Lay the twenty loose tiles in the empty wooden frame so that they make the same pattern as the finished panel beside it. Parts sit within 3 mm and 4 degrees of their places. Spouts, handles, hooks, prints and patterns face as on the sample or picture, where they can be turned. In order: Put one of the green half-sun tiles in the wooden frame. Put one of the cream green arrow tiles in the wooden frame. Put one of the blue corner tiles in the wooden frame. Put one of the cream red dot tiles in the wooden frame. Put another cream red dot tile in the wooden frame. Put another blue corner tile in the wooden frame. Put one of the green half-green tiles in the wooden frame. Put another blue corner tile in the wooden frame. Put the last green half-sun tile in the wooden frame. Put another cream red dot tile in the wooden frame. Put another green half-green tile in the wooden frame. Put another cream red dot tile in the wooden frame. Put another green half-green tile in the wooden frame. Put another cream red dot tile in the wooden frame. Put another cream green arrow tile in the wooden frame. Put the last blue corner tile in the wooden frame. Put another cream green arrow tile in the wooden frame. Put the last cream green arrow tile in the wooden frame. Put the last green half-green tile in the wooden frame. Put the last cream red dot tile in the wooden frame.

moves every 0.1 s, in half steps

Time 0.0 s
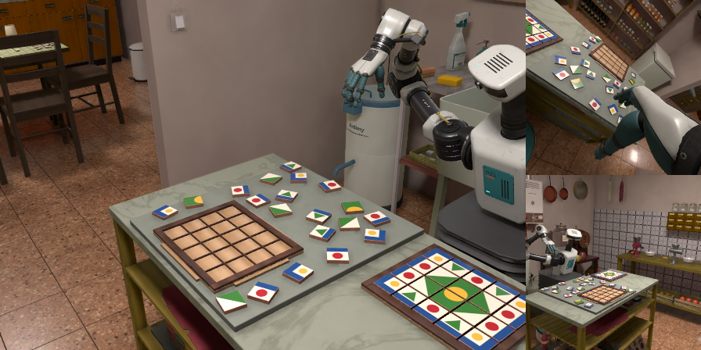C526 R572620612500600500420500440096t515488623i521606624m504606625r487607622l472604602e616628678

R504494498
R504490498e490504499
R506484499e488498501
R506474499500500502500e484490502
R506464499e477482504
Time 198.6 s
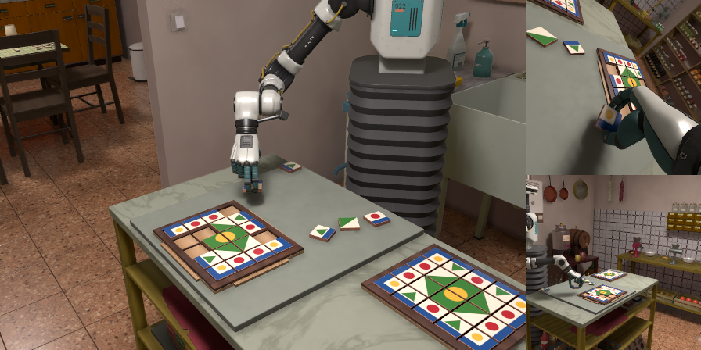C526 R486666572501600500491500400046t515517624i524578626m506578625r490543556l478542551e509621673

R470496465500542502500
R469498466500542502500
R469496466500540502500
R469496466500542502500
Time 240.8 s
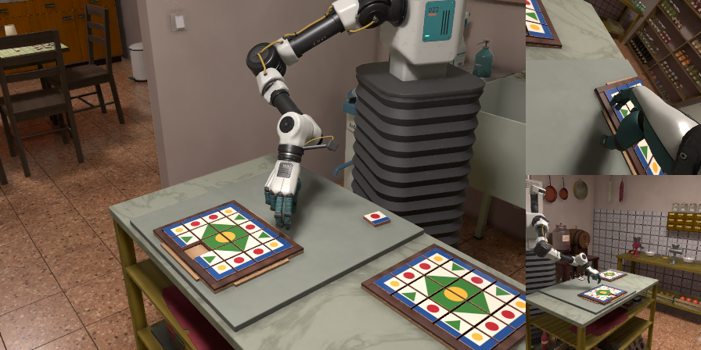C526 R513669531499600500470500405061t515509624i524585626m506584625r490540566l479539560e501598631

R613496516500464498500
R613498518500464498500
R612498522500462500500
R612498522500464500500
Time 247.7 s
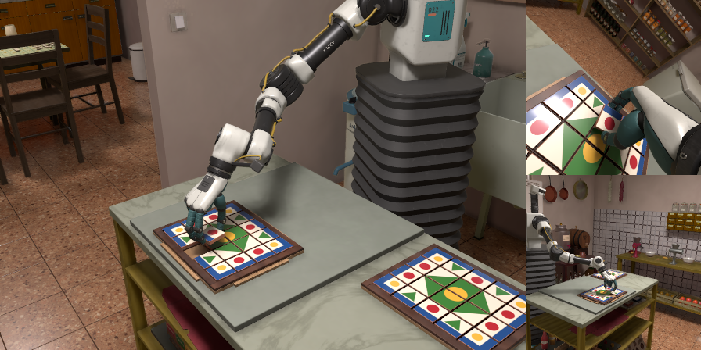C526 R461667512501600500430500429046t515516624i524577625m507577625r490542556l478542551e510606605

R459518486500526502500
R471518489500522502500
R483516492500516502500
R492510497500510502500
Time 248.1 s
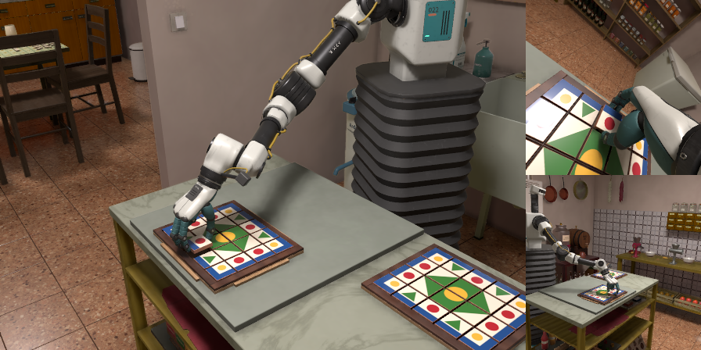C526 R455671509500600500420500440046t515516624i524577625m507577625r490542556l478542551e518608592

R498504500
R500500502500502500500
hold
R502496502
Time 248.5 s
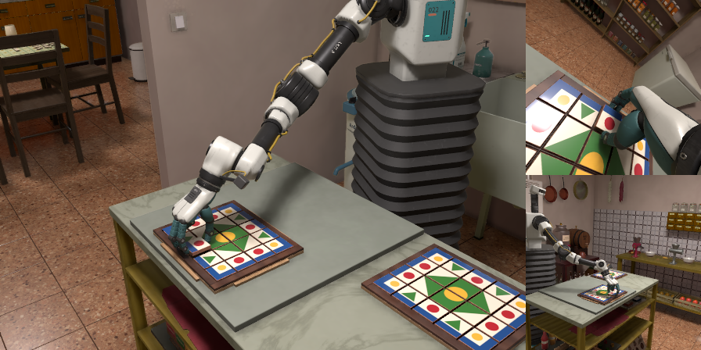C526 R454672509501600500419500441046t515516624i524577625m507577625r490542556l478542551e520607590

hold
hold
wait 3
R505492507
hold
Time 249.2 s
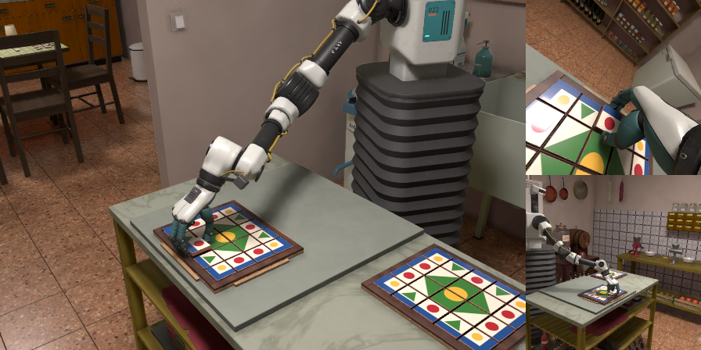C526 R454672509500600500419500441046t515516624i524577625m507577625r490542556l478542551e519607590

hold
hold
R504496504500502500500
R502500504
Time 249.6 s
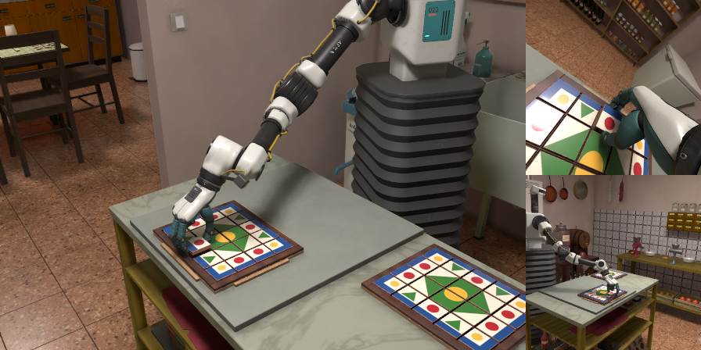C526 R454672510500600500419500441046t515516624i524577625m507577625r490542556l478542551e519608591

R504502504500502502500
R504502502
hold
R502496502500500500500
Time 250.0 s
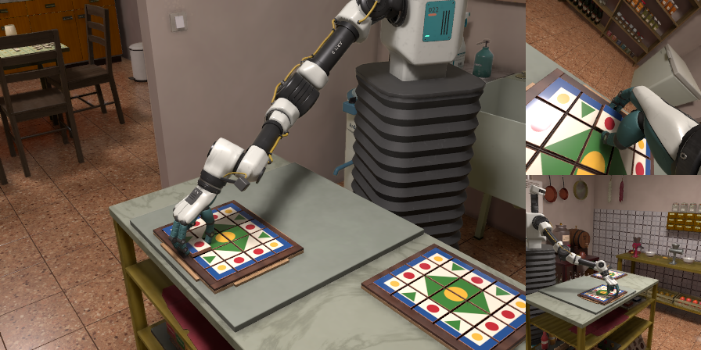C526 R454673510500600500419500442046t515516624i524577625m507577625r490542556l478542551e520608590

hold
hold
Rt501509499i500495499m500496499
Rt500503500i500498500m500499500
Rt500499500i500501500m500501500
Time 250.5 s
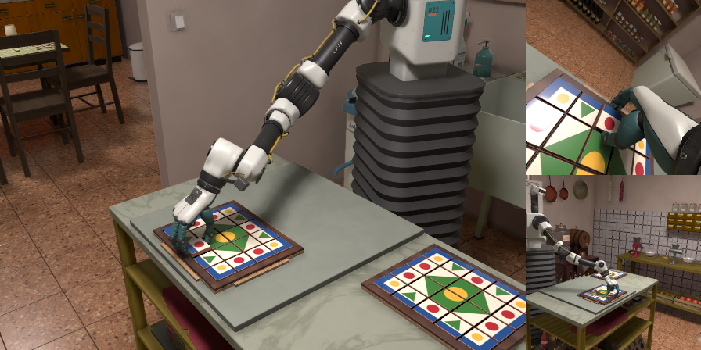C526 R454673510500600500419500442047t515515624i524577625m507578625r490542556l478542551e520608589

Rt500497500i500503500m500503500
Rt500495500i500505500m500505500
Rt500494500i500506500m500506500r500500503l500499504
Rt500497500r500499504l500499503
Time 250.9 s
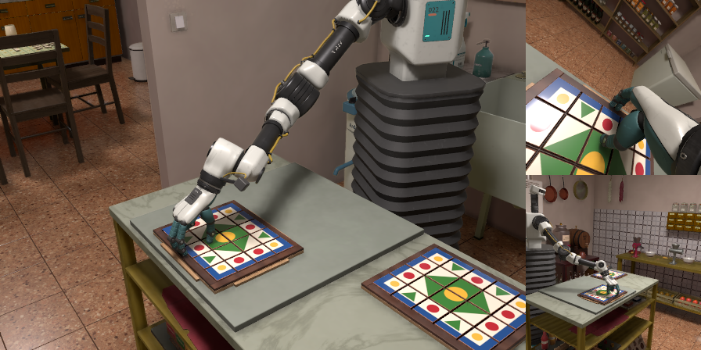C526 R454673510500600500419500442059t515509624i524583625m507583625r490542558l478541553e520608589

Rr500498507l501498506
R504492504l501499503
R504480504r500499505l500500503
R506466505r500500502l500500502
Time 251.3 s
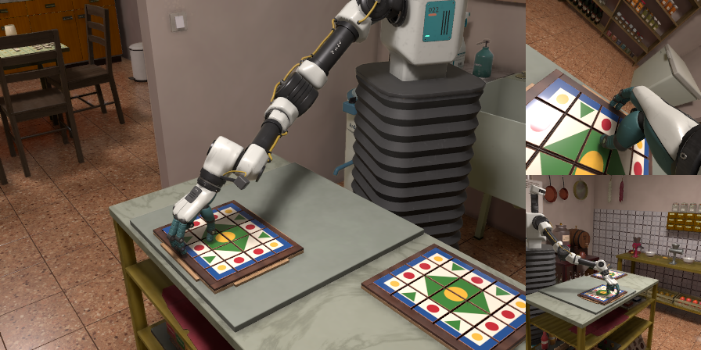C526 R454671510500600500419500442060t515509624i524584625m507585625r490540565l478540558e519608591

R513456505r500500502
R525456507
R543462511l501500501
R561470515
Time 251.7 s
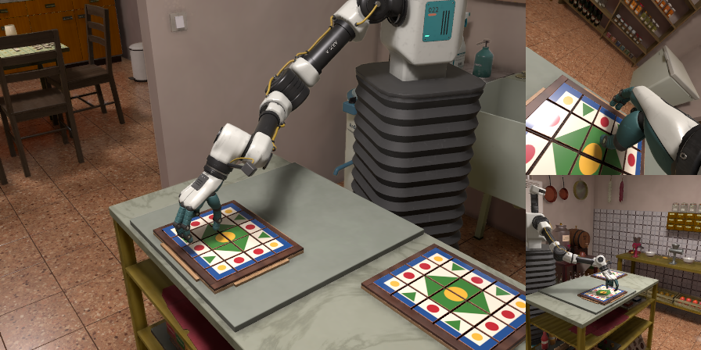C526 R458665511499600500419499442060t515509624i524584625m507585625r490540566l478539559e514607599

R578476521
R592476524
R602472525
R606464526
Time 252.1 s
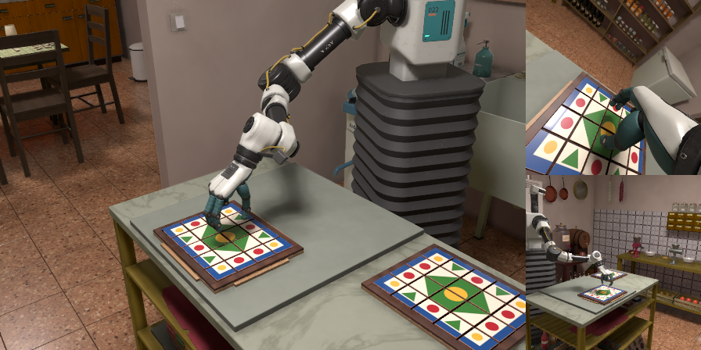C526 R478659516499600499419499442060t515509624i524584625m507585625r490540566l479539559e509607611

R608460524
R608460524
R608462524
R610464524
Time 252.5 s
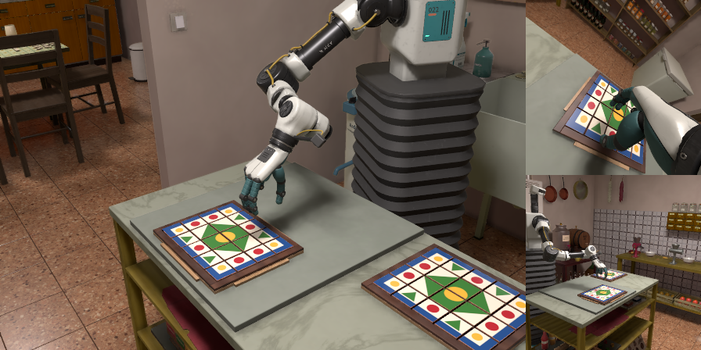C526 R496653520499600499419499442060t515509624i524584625m507585625r490540566l479539559e508607616

R610466524
R608466522
R600468521
R593470518
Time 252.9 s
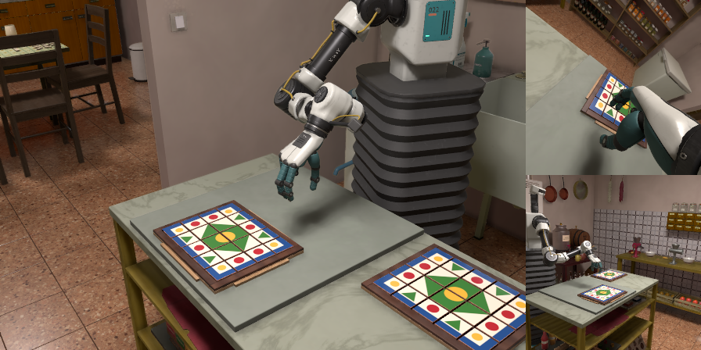C526 R520646525500600499418499442060t515509624i524584625m507585625r490540566l479539559e520620616

R573476514
R555482510
R529490507
R512496503
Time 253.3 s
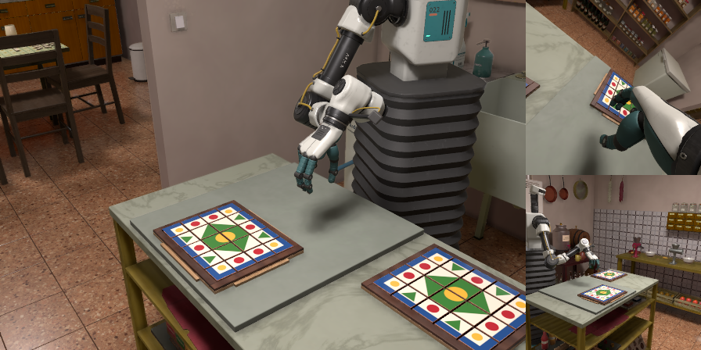C526 R529643527500600500419500442060t515509624i524584625m507585625r490540566l479539559e533629613

hold
R502498500
hold
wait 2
R502500496
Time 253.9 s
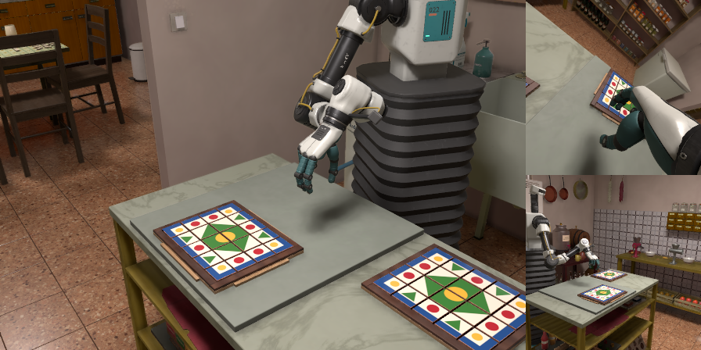C526 R529643527500600500419500442060t515509624i524584625m507585625r490540566l479539559e534629613

hold
hold
hold
hold
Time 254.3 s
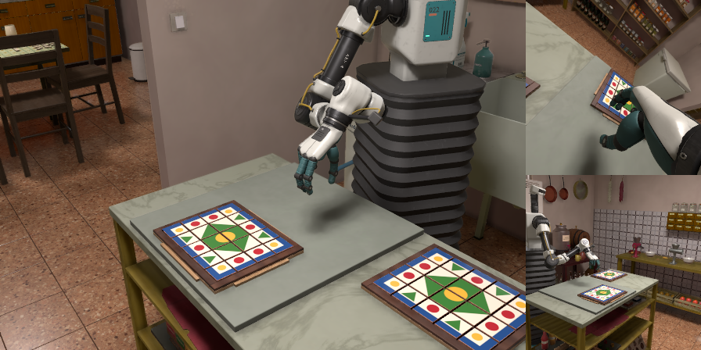C526 R529644527500600500419500442060t515509624i524584625m507585625r490540566l479539559e534629613

hold
hold
hold
hold
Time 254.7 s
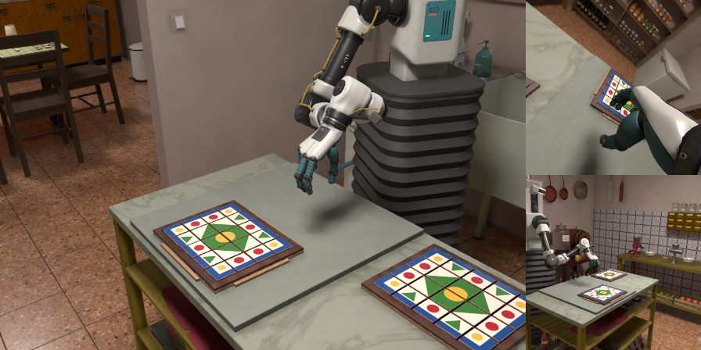C526 R529644527500600500419500442060t515509624i524584625m507585625r490540566l479539559e534629613

hold
hold
hold
hold
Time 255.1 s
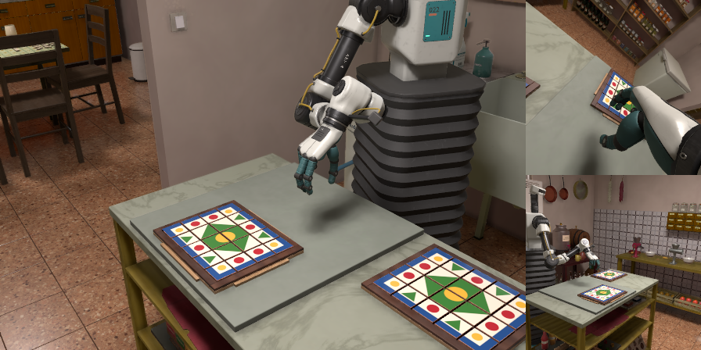C526 R529644527500600500419500442060t515509624i524584625m507585625r490540566l479539559e534629613

done
